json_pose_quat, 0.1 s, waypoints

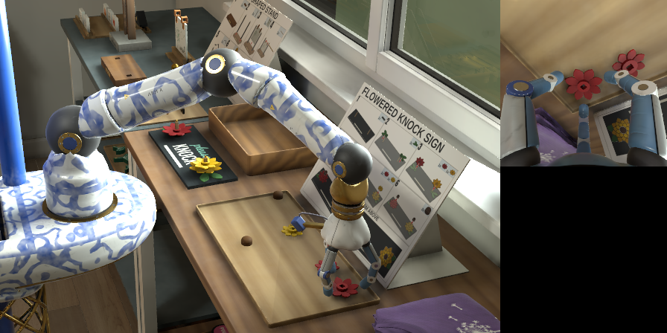R 490 -397 30, 0 0 -100, 87 49 0, 70, tips 0 -43 147, 37 22 147, -37 22 146. Base. Camera -149 -1531 930, 32 83 -46, 93 -36 2
{"arm": {"position": [0.490, -0.397, 0.030], "rotation": [0.002, -0.507, -0.862, 0.001], "gripper": 0.070, "thumb": [0.000, -0.043, 0.147], "index": [0.037, 0.022, 0.147], "middle": [-0.037, 0.022, 0.146]}, "base": [0.000, 0.000, 0.000]}

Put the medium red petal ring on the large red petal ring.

{"arm": {"position": [0.490, -0.398, 0.025], "rotation": [0.002, -0.503, -0.864, 0.001]}}
